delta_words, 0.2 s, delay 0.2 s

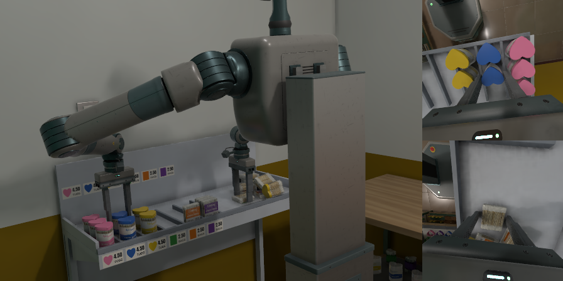R 99 611 1943, 0 100 -1, -52 0 86, 81. L -351 559 1625, 1 100 0, -82 1 -57, 60. Base. Camera 630, -1 19 98, 100 5 0

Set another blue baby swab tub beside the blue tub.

R down 1 close 6 L right 2 down 5 near 3 tipaway 0 open 6 B500500500
